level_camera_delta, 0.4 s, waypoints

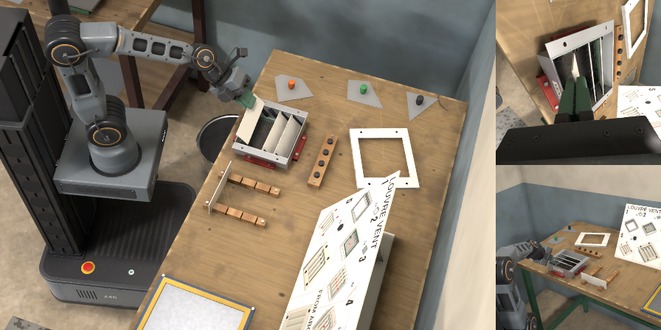R 14 1297 1129, 68 71 -20, 66 -71 -26, 1. Base. Camera 1386, 1 82 58, 100 -1 0

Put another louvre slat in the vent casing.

R508508496500500500499 B500500500
